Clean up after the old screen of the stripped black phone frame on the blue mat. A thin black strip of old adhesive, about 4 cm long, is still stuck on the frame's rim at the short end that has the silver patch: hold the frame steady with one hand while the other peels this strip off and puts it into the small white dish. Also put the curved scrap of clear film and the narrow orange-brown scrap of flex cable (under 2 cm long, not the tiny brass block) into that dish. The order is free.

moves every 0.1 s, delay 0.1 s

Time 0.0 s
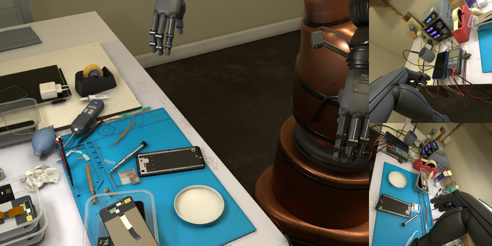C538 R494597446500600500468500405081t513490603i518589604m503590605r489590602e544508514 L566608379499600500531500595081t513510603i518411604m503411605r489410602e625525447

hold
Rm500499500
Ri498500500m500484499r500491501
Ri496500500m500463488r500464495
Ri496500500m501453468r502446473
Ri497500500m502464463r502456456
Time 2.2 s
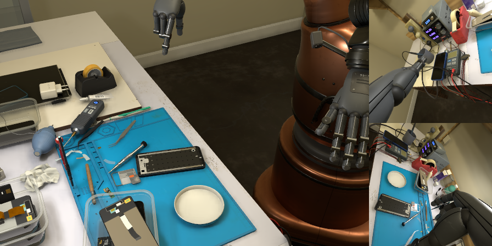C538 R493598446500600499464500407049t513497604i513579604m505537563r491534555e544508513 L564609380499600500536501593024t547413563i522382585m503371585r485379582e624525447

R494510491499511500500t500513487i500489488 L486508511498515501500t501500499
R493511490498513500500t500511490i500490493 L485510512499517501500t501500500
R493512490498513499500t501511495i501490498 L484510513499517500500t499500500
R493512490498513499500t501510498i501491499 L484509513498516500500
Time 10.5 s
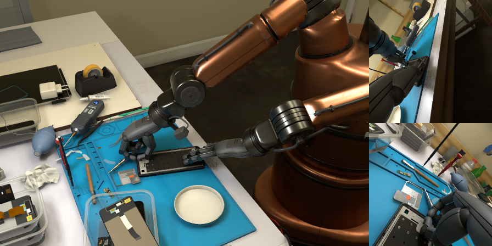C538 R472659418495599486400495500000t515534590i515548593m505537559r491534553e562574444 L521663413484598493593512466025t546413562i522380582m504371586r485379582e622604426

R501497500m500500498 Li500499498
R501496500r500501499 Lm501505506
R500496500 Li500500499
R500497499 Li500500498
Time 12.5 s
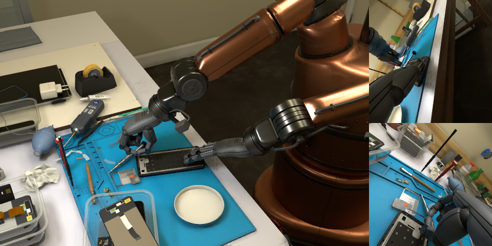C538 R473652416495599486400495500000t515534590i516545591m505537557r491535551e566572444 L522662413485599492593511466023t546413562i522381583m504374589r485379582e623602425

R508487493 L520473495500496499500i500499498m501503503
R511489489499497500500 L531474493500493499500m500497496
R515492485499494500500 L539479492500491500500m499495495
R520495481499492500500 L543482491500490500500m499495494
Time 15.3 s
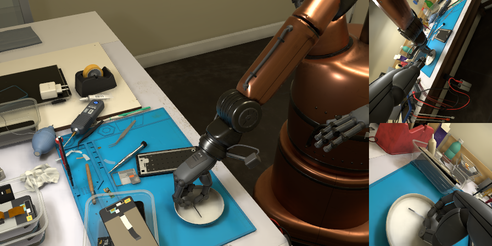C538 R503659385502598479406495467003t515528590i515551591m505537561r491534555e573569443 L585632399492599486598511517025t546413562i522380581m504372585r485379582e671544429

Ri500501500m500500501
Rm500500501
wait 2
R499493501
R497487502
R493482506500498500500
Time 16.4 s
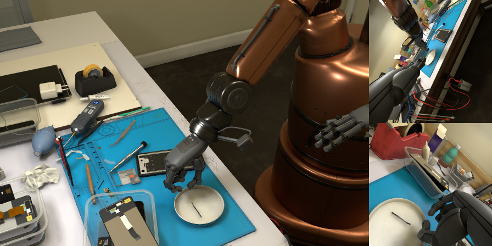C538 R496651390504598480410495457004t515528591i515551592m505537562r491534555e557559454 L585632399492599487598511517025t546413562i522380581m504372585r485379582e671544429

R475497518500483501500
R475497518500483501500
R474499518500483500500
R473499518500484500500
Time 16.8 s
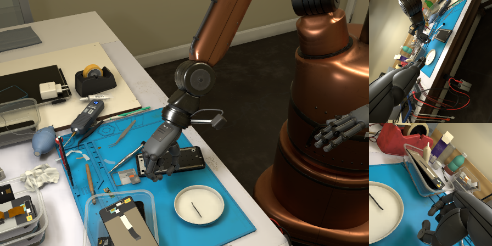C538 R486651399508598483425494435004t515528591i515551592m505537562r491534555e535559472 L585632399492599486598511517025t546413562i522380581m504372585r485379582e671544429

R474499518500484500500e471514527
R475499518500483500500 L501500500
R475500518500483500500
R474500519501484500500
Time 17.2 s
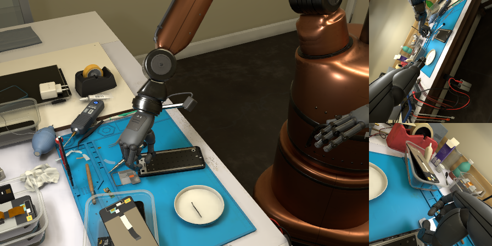C538 R474650407511598486443495418004t515528591i515551592m505537562r491534555e524566482 L585632399492599487598511517025t546413562i522380581m504372585r485379582e671544429

R475500518501484501500
R476502518500483501500
R476504518500484500500
R476508518500489500500
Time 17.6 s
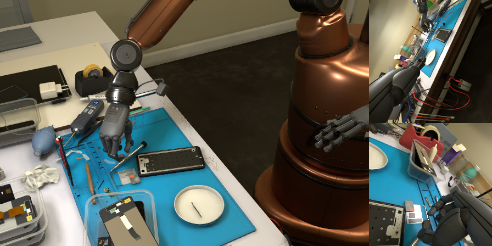C538 R463651415513599490466495406004t515528591i515551592m505537562r491534555e518578486 L585632399492599486598511517025t546413562i522380581m504372585r485379582e671544429

R479512516500494500500
R484512512
R490510508500499500500
R495505504
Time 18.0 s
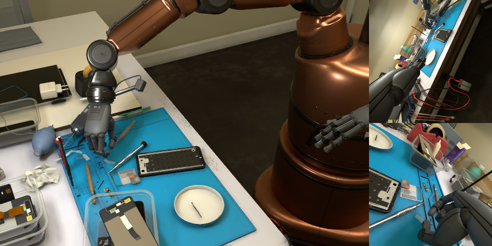C538 R455656421514599492474495403004t515528591i515551592m505537562r491534555e515591487 L585632399492599486598511517025t546413562i522380581m504372585r485379582e671544429

hold
hold
hold
R502500497
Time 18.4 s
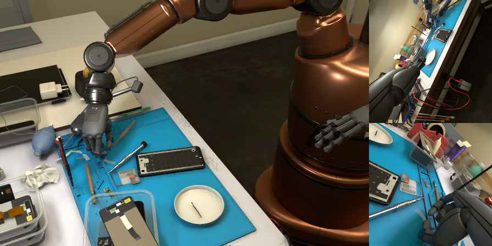C538 R455657422514599492475495403004t515528591i515551592m505537562r491534555e515592487 L585632399492599486598511517025t546413562i522380581m504372585r485379582e671544429

R503500495
hold
R501499499
hold
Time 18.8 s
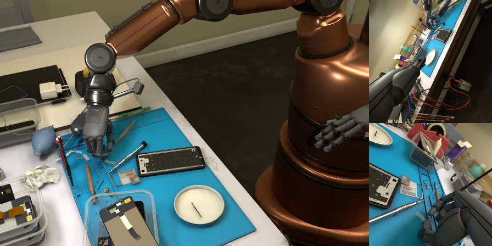C538 R455657421514599492475495403004t515528591i515551592m505537562r491534555e515592486 L585632399492599486598511517025t546413562i522380581m504372585r485379582e671544429

hold
R503502496500501500500
R506506492
R506507493
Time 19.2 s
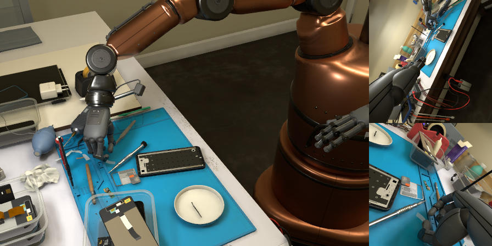C538 R457658419514599492474495404004t515528591i515551592m505537562r491534555e516591485 L585632399492599486598511517025t546413562i522380581m504372585r485379582e671544429

R504508496
R501507498
R500506500
hold
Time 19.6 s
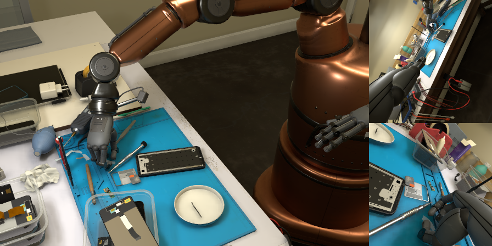C538 R457661418514599491474495404004t515528591i515551591m505537562r491534555e516593484 L585632399492599486598511517025t546413562i522380581m504372585r485379582e671544429

hold
hold
R500501500t500505500i500495500
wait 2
R501501501t500503500i501495500
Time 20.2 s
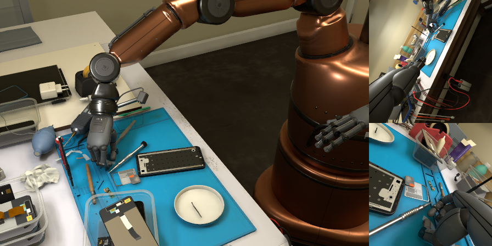C538 R457661417514599491474495404000t515532590i515549592m505537562r491534555e516593484 L585632399492599486598511517025t546413562i522380581m504372585r485379582e671544429

Rt500503500i501495500
Rt500503500i501495499
R500501501t500503500i500496499
Rt500500499i500498499
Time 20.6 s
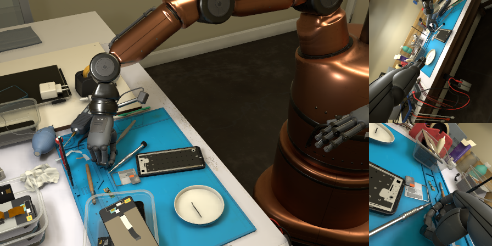C538 R458661418514599491474495404000t515535590i516544592m505537562r491534555e516593484 L585632399492599486598511517025t546413562i522380581m504372585r485379582e671544429

Rt500501499i500497499m500500498r500500498
Rm500500497
Rr500500498
R500499501m500500498r500501498
R500497500m500500498
R500494500r500501498
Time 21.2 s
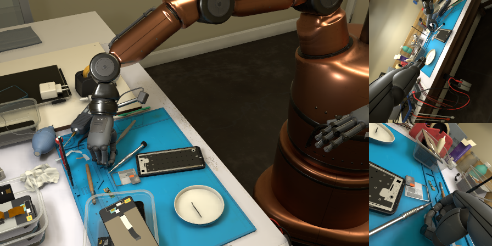C538 R458661418514599492474496404000t515534590i516543592m505537559r491534552e516593485 L585632399492599486598511517025t546413562i522380581m504372585r485379582e671544429

R500492500t500502499
R500490500
R500488500
R500489500
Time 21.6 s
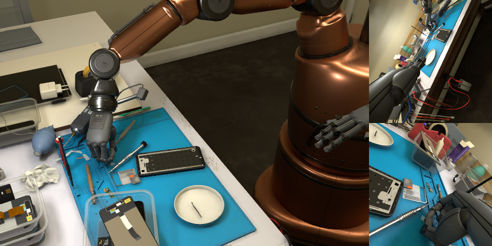C538 R457657418514599492474495404000t515534590i516543592m505537558r491535551e516590485 L585632399492599486598511517025t546413562i522380581m504372585r485379582e671544429

R500492500
hold
R501499500
hold
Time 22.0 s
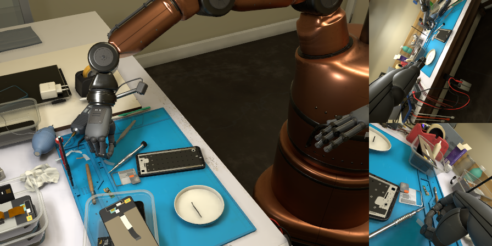C538 R457655418514599492474495404000t515534590i516543592m505537558r491535551e516588485 L585632399492599486598511517025t546413562i522380581m504372585r485379582e671544429

hold
R500502500501501503500
R501504499501502506500t500500499i500500499m500500501r500500501
R502506498501503509500t500496500i499505499m500500502r500499503
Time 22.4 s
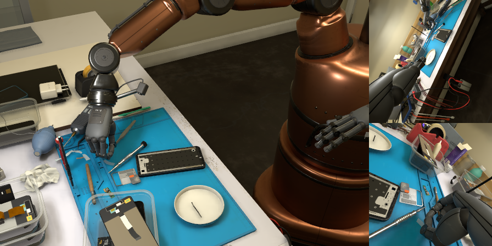C538 R457656418511599492473496404000t515534590i516543592m505537558r491535551e516585486 L585632399492599486598511517025t546413562i522380581m504372585r485379582e671544429

R502507499502504510500t500494501i499508500m500501503r500499504
R501507499502503508500t500494501m500500502r500499504
R501506500501501506500m500500502
R501505500
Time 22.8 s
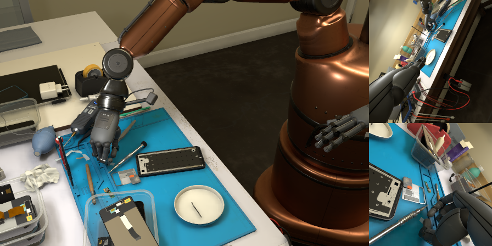C538 R458659417498600494469494405003t514529591i515551592m505537560r491534555e517580486 L585632399492599486598511517025t546413562i522380581m504372585r485379582e671544429

R500504500m500500501
R500504500m500500501
R500504501
R501502502500499498500
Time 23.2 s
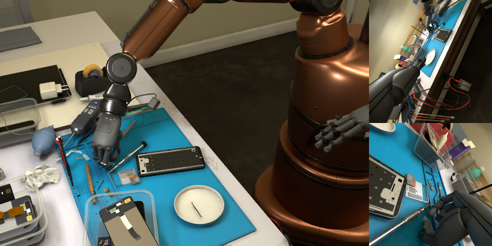C538 R458661417496600495469494405005t514527591i515551592m505537562r491534556e517581486 L585632399492599487598511517025t546413562i522380581m504372585r485379582e671544429

R501500503499498496500
R501500502498497494500
R501501501498496493500
R500501501499495493500
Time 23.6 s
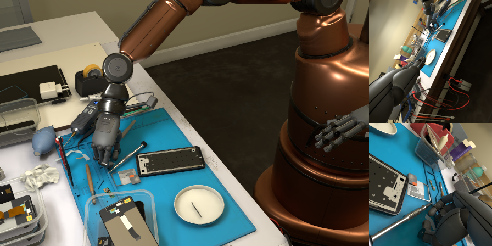C538 R458661418503600493472494404004t514528590i515551592m505537562r491534556e516585487 L585632399492599486598511517025t546413562i522380581m504372585r485379582e671544429

R500501502499495494500
hold
hold
hold
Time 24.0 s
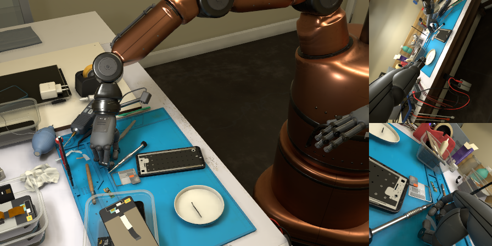C538 R459661418510599492477494403003t515528590i515551592m505537562r491534556e516590486 L585632399492599486598511517025t546413562i522380581m504372585r485379582e671544429

Rt500504500i501495500
hold
hold
Rt500503500i500495500
hold
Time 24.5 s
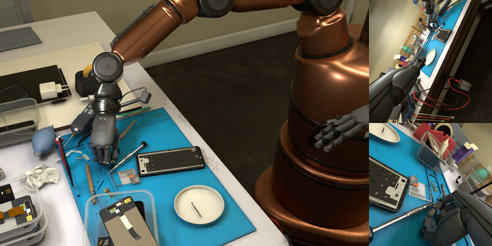C538 R459661418510599492477494403000t515532590i516547591m505537562r491534556e516590486 L585632399492599486598511517025t546413562i522380581m504372585r485379582e671544429

Rt500503500i500496500
Rt500503500
Rt500504500
Rt500501499
Rt500502499i500497499m500500498r500500498
Rm500500497
Rr500500497
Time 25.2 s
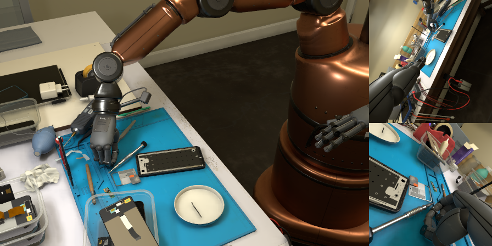C538 R458661418510599492477494403000t514534590i516543591m506537560r491534554e516590486 L585632399492599486598511517025t546413562i522380581m504372585r485379582e671544429

Rm500500498
Rm500500498r500501498
R501500500
R501497500r500501499
R500494500r500500499
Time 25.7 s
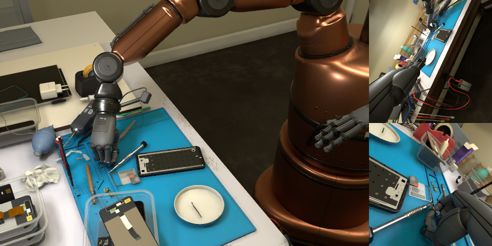C538 R459661418511599492477494403000t514534590i516543592m506537558r491535552e516589486 L585632399492599486598511517025t546413562i522380581m504372585r485379582e671544429

R500490500
R500489500
R500490500
R500493500
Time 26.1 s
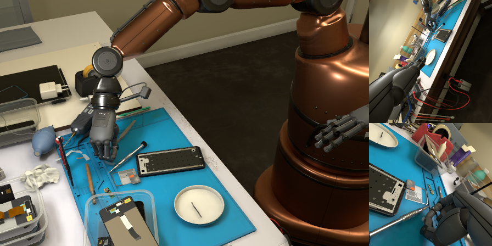C538 R459657418510599492477494403000t514534591i516543592m506537558r491534551e516586486 L585632399492599486598511517025t546413562i522380581m504372585r485379582e671544429

R500496500
hold
hold
hold
R500501500501501503500t500501499i500499499
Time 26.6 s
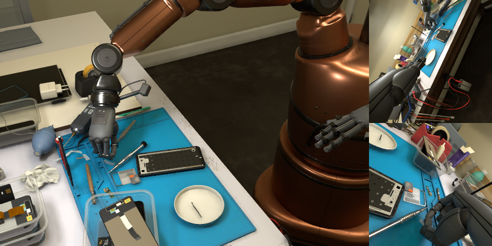C538 R459656418510599492477494403000t514534591i516543592m506537558r491534551e516586486 L585632399492599486598511517025t546413562i522380581m504372585r485379582e671544429

R500503499502503507500t500498499i500503499m500500502r500500502
R500504498503504509500t500495500i499507500r500499504
R500505498504504511500t500495500i499508500r500499504
R500504498504504511500m500500502r500500503
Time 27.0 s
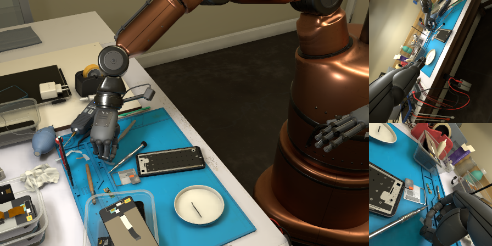C538 R458657418500600495473495404000t514531590i516547591m506537559r491534554e518580486 L585632399492599486598511517025t546413562i522380581m504372585r485379582e671544429

R500504500503504509500
R500504500m499500502
R500505500
R500505500m500500501
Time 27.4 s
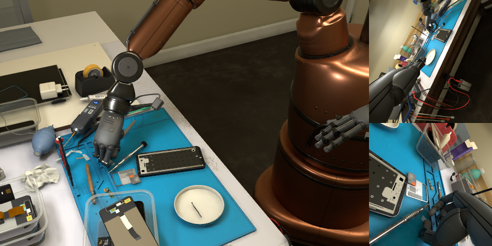C538 R458659418489599499470496405004t514528590i515551592m505537561r491534556e519578485 L585632399492599486598511517025t546413562i522380581m504372585r485379582e671544429

R500504500
R500502501500498501500
R501501503500495500500m500500501
R501501504500493500500
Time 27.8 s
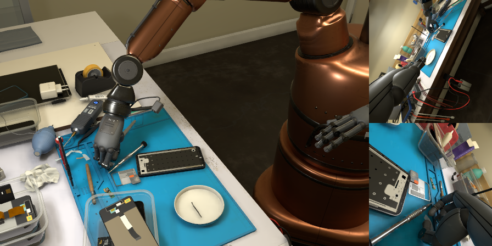C538 R458661418488599499472496404004t514528590i515552592m506537562r491534556e518579486 L585632399492599486598511517025t546413562i522380581m504372585r485379582e671544429

R501500503501493500500i500499500
R501500503501494500500t501502499i501498499
R501500504500495500500t501506497i501494497m500500497r500500498
R500500503500497500500t501510496i501491496
